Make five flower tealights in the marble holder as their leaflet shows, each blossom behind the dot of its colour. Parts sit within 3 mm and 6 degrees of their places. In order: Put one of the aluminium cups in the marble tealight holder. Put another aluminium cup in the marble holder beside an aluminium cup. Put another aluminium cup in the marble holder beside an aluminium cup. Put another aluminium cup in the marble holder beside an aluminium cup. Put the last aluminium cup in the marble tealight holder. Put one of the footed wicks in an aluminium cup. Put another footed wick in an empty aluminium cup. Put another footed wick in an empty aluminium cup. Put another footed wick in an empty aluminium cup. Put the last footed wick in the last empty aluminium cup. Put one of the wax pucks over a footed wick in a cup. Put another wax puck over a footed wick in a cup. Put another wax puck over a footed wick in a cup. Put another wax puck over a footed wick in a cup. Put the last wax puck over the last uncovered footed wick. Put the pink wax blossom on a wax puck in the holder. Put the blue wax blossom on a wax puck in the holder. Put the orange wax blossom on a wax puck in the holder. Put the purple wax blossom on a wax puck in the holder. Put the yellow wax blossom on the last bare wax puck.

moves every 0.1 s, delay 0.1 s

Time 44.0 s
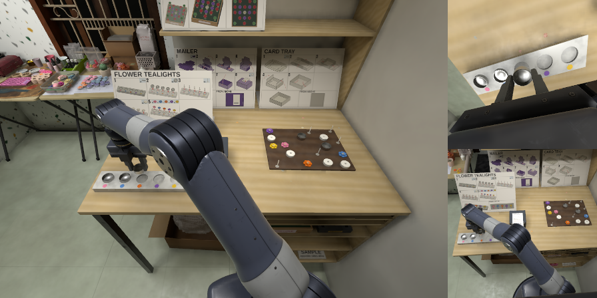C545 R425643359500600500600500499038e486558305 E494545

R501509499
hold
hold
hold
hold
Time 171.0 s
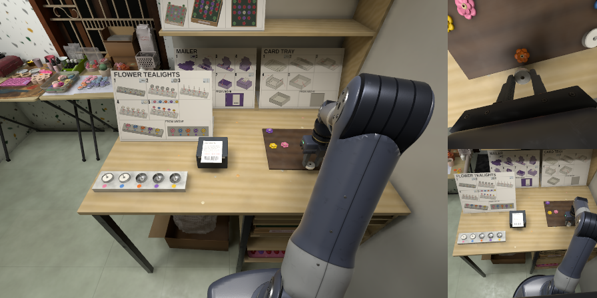C545 R579648370501600500600499501034e555543306 E494545

R450496479
R450496480
R451496482
R451495483
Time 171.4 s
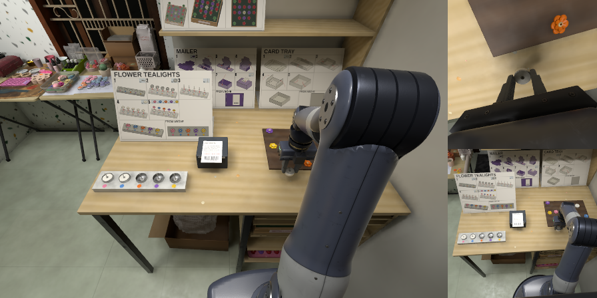C545 R557646361501600500600499501034e545536297 E494545

R450495484500501501500
R449496486
R449496488
R449496490
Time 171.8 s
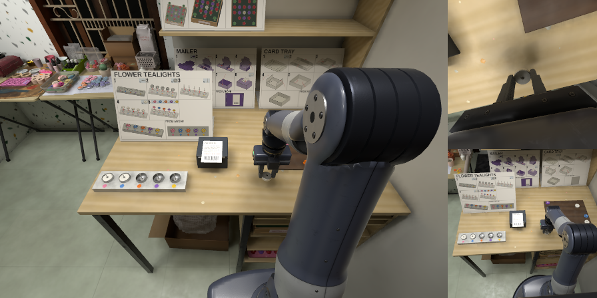C545 R535644355501600500600499500034e536533290 E494545

R448495491
R448496493
R447496495
R448496497
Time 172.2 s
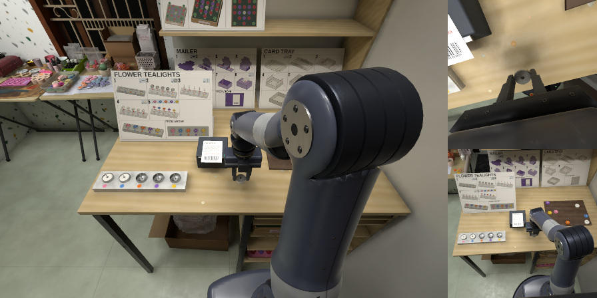C545 R512643351501600500600499500034e530532286 E494545

R448496498
R447496501
R447496502
R448496504
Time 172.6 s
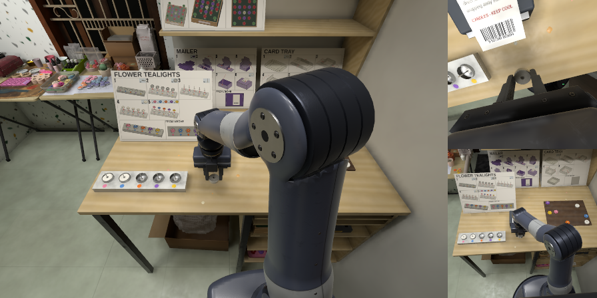C545 R489641350501600500600499500034e522534288 E494545

R449496506
R448496508
R447496509
R449496509
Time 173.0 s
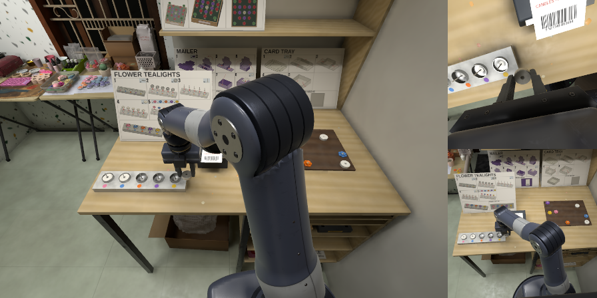C545 R466639353501600499600499500034e511538294 E494545

R450496509
R450495509
R450496510
R452497509501501501500
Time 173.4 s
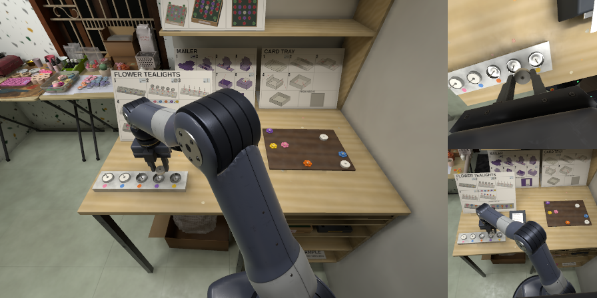C545 R443637357501600499600499500034e499546300 E494545

R457499508
R470501505
R483503503
R493502501
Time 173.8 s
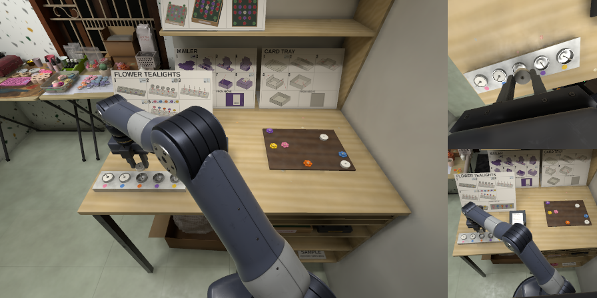C545 R427638360500600500600500499034e488556305 E494545

hold
hold
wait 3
R502499499
hold
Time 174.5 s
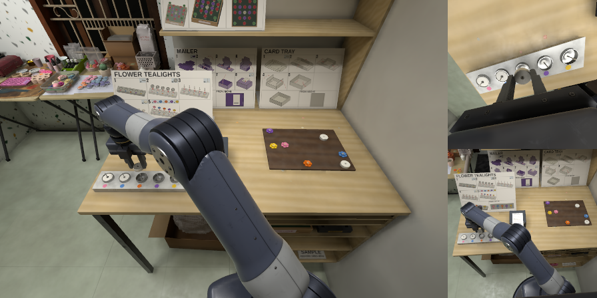C545 R425638360500600500600500499034e486558305 E494545

hold
R501499500
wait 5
R500502496
R499504494
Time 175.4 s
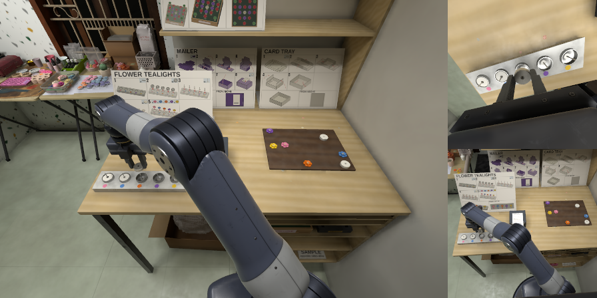C545 R425639360500600500600500499034e486558305 E494545

R499505495
R500507497
R501511498
R501514499
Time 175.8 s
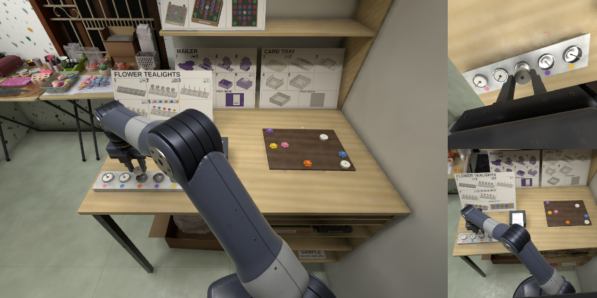C545 R425642358500600500600500499034e486558305 E494545

R501515499
R501514499
R501510499
R501507500
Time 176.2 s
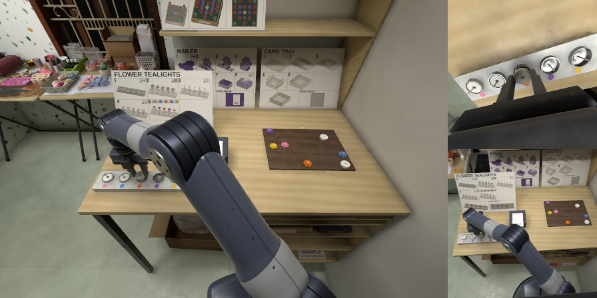C545 R425649358500600500600500499034e485560306 E494545

hold
R501501499500500500510
hold
hold
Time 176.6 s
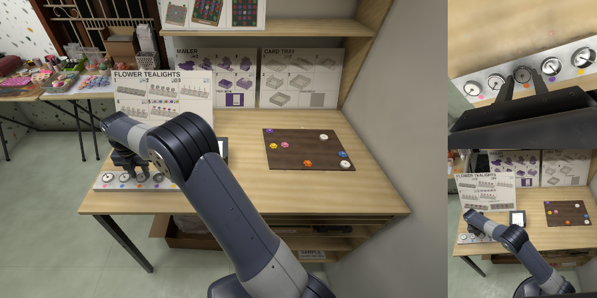C545 R425650358500600500600500499043e484560306 E494545

hold
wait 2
R501492500
R502482500
R505469499
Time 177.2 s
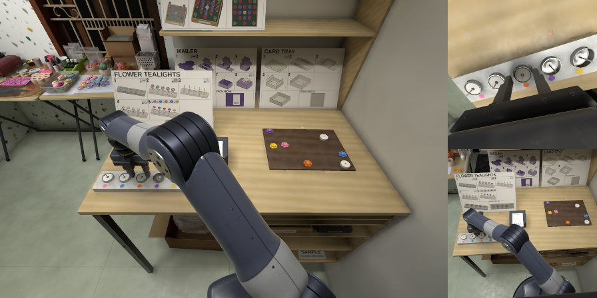C545 R425648358500600500600500499044e484560306 E494545

R510460499
R520463499
R531473499
R541487498
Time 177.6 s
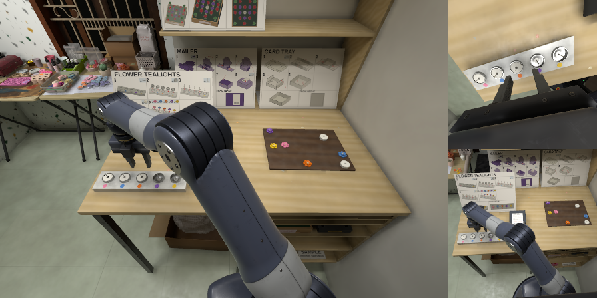C545 R431633358500600500600500499044e490553303 E494545

R549498498
R553503498
R554503498
R554503498
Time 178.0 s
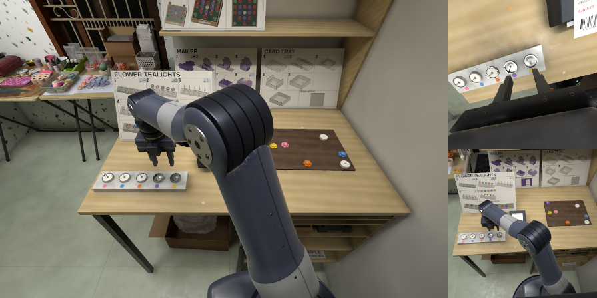C545 R452632358500600500600500499044e502544298 E494545

R554504498
R554504498500499499500
R554503499
R554503500
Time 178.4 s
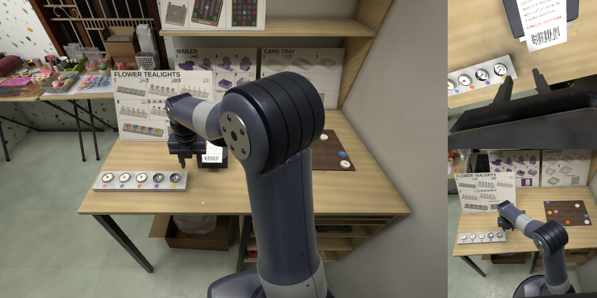C545 R476634357500600500600500500044e514537294 E494545

R554504501
R554504501
R554504501
R554504502
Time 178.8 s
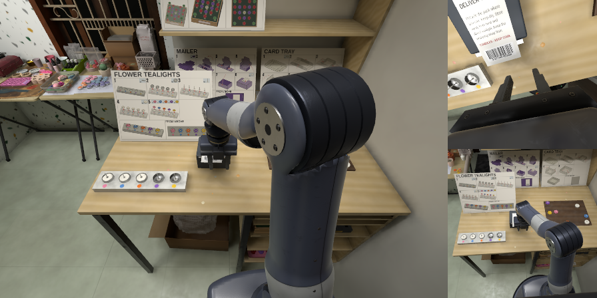C545 R499636358500600500600500500044e524534291 E494545

R554504503
R554504503
R553504504
R553504505
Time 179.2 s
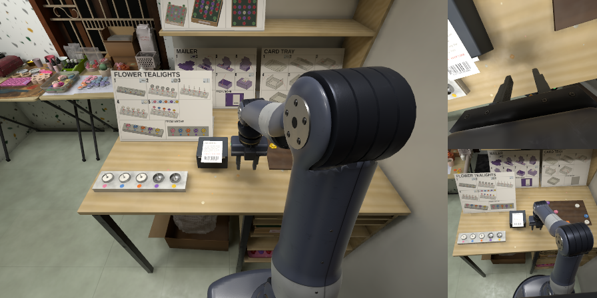C545 R522638360500600500600500500044e531533290 E494545

R553504506
R553504507
R553504507
R553504508
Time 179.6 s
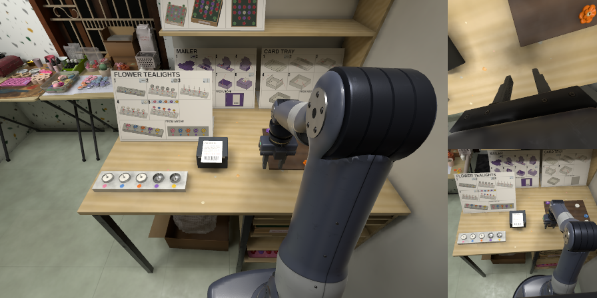C545 R545640362500600500600500500044e538534292 E494545

R553504509
R553504509499499500500
R553505510
R552505511500500499500
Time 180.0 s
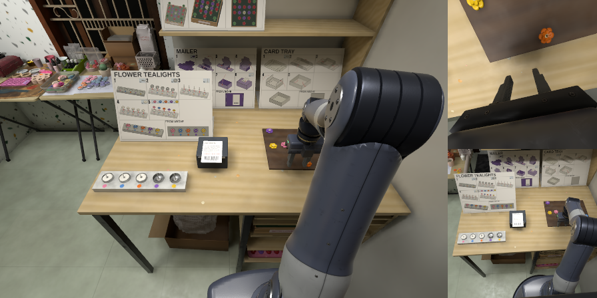C545 R569642367499600500600501501044e547537298 E494545

R551504511
R552504512
R552504512
R551504511
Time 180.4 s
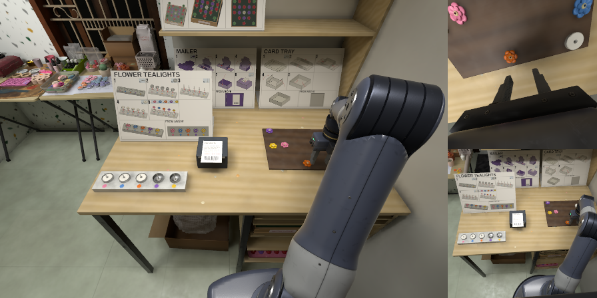C545 R591644372499600500600501501044e558543305 E494545

R550504510
R548505510
R544506510
R531507507
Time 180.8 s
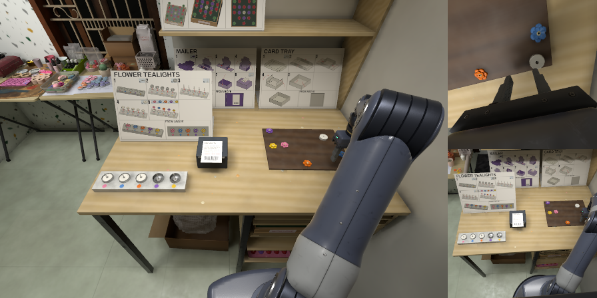C545 R613647377499600500600501501044e570553312 E494545

R518506503
R507503501
hold
R499500500
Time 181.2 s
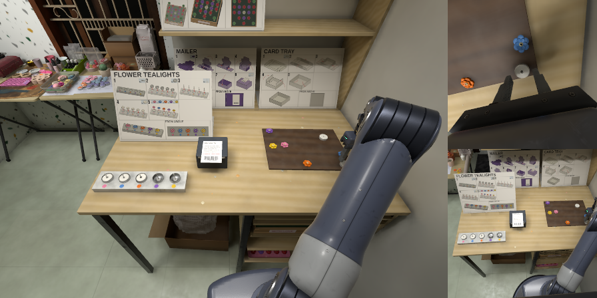C545 R620649379500600500600500501044e575558315 E494545

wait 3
R499499499
R498499499
hold
hold
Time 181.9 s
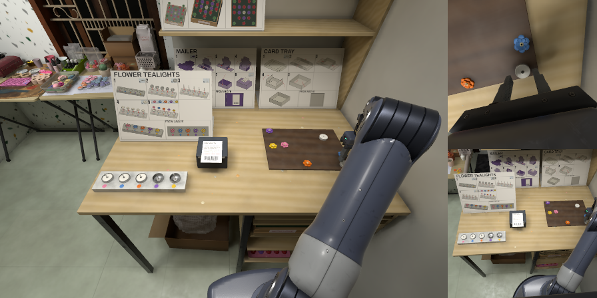C545 R620649379500600500600500501044e575558315 E494545

hold
R500508499
R500515499
R499514500
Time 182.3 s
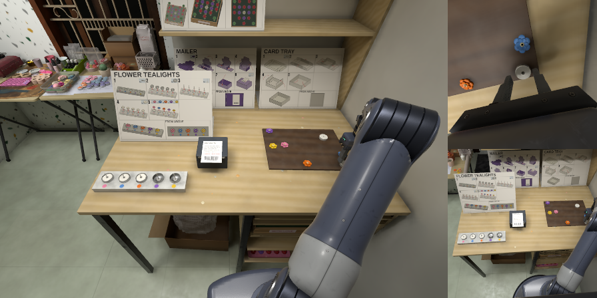C545 R620652379500600500600500501044e575559315 E494545

R499508500
hold
R500501499
R500500499500500500497
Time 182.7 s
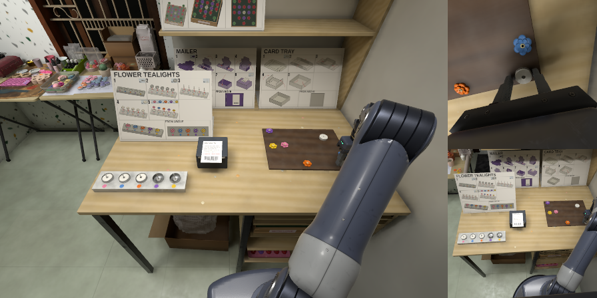C545 R620655379500600500600500501044e576560316 E494545

hold
hold
R500499499500500500497
hold
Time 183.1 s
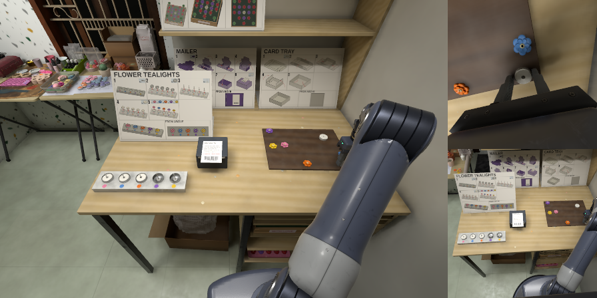C545 R620655379500600500600500501038e576560316 E494545

R500499499500500500497
hold
R499499500500500500497
hold
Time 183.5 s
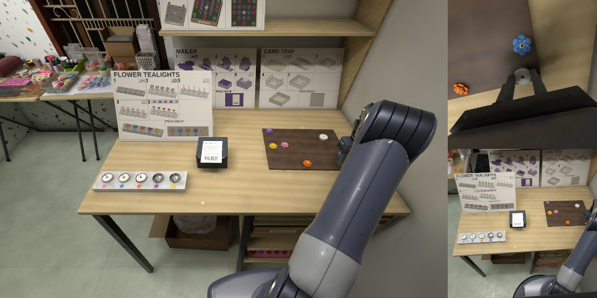C545 R620655379500600500600500501033e576560316 E494545

R499500499500500500497
R500500499
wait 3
R499493499
R495487497
R483485493
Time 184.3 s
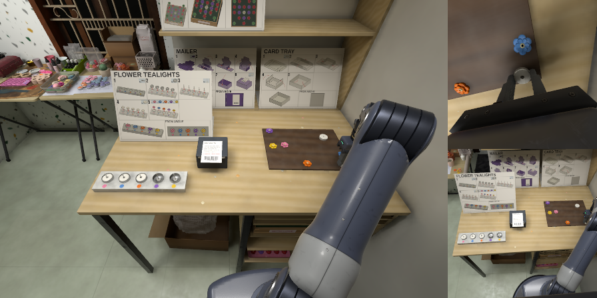C545 R620654379500600499600500501033e576560316 E494545

R470486487
R459489483
R453493480
R451496479
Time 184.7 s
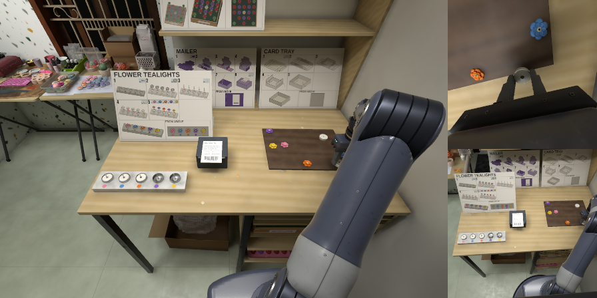C545 R608649374500600500600500501033e568551311 E494545

R451496479
R451495480
R451495480
R450496481
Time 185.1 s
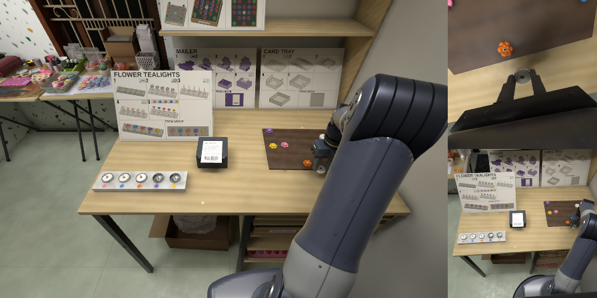C545 R586647365500600500600500501033e556541302 E494545

R451496483
R450495484
R449495485
R449496487
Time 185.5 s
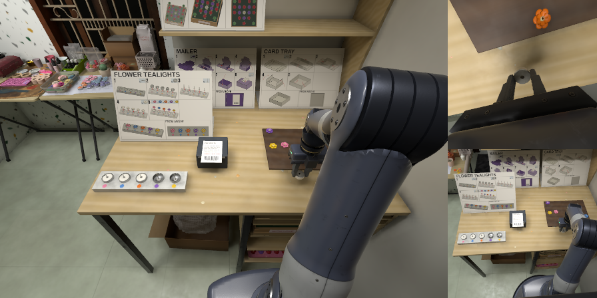C545 R564645357501600500600499501033e546535293 E494545

R449496488
R449496490
R448495492501500501500
R448496494
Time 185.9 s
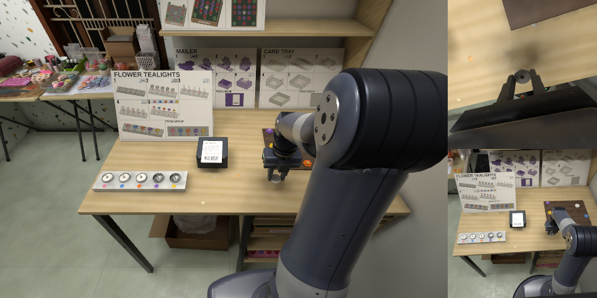C545 R542644352501600499600499501033e538532286 E494545

R447496496
R447496498
R448495499
R448496501
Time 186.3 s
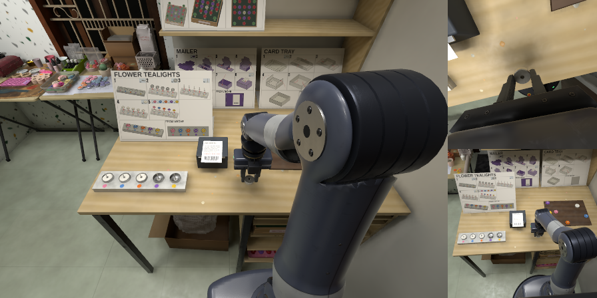C545 R519642349501600500600499501033e531531284 E494545

R447496503500501501500
R446496506
R447496507
R447496509
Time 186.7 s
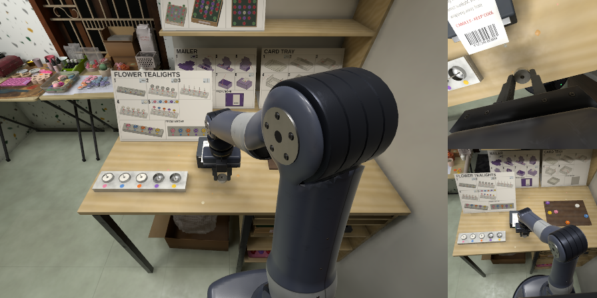C545 R496640350501600500600499500033e524533287 E494545

R448496510
R449496511
R449495510
R449496510
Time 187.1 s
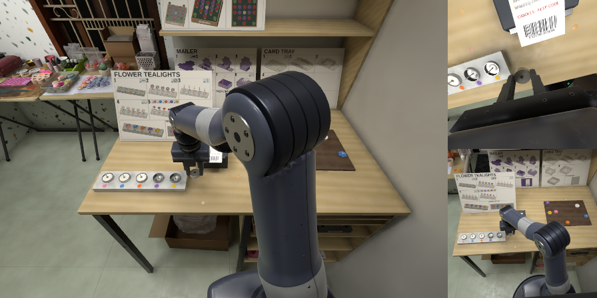C545 R473639354500600500600500500033e513537293 E494545

R449496510
R452497510
R457498509
R469501506
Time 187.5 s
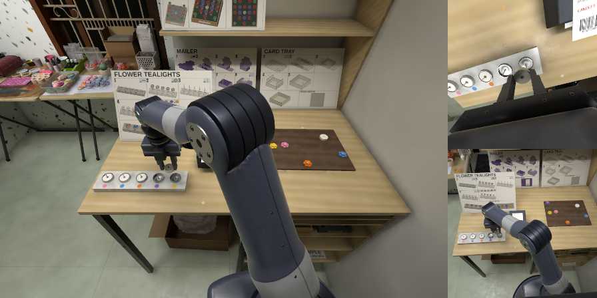C545 R450637358501600500600499500033e501545300 E494545

R482504503
R493503501
hold
hold
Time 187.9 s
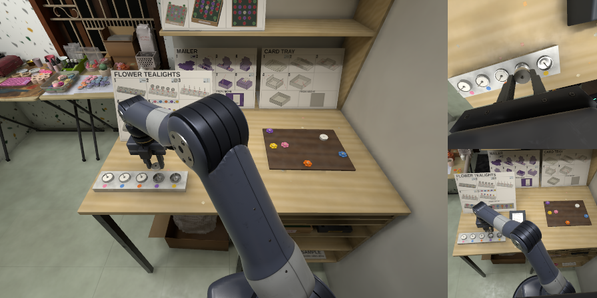C545 R441638360500600500600500500033e495550303 E494545

hold
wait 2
R502499500
hold
hold
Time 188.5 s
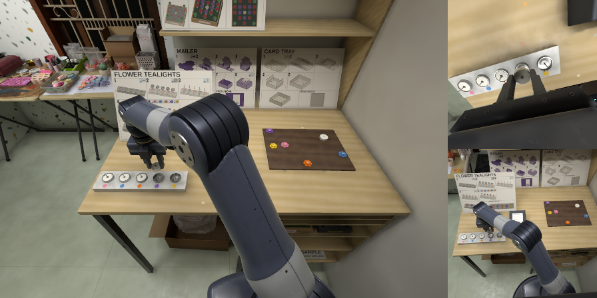C545 R441638360500600500600500500033e495550303 E494545

R502499499
hold
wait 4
R499501496
R499504493
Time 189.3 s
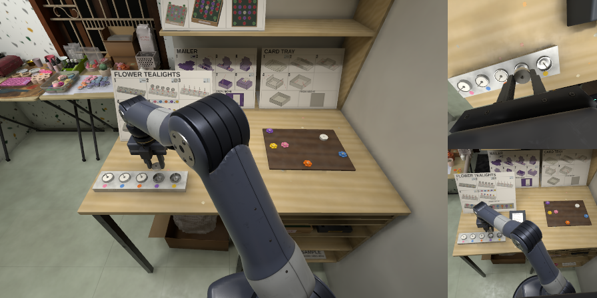C545 R441638360500600500600500500033e496550303 E494545

R499506494
R500508496
R500511497
R500513498
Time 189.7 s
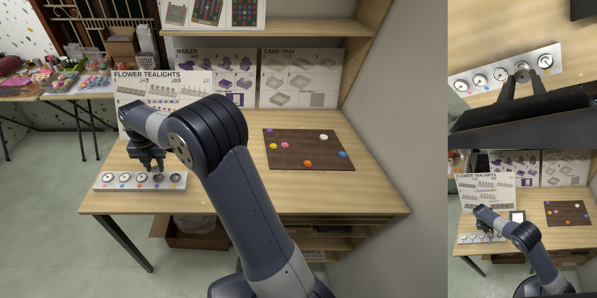C545 R440641358500600500600500500033e495550302 E494545

R501515499
R501514500
R501511500
R501507499
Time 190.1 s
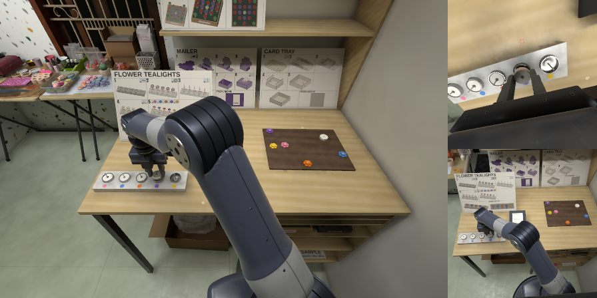C545 R440648358500600500600500500033e493552304 E494545

R501503499
R501501499500500500511
hold
hold
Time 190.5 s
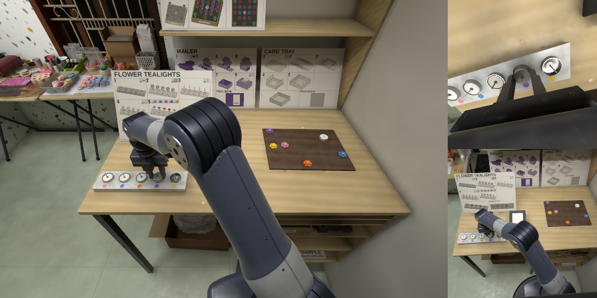C545 R440650358500600500600500500035e493552304 E494545

R501499500
hold
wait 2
R501492499
R501482499
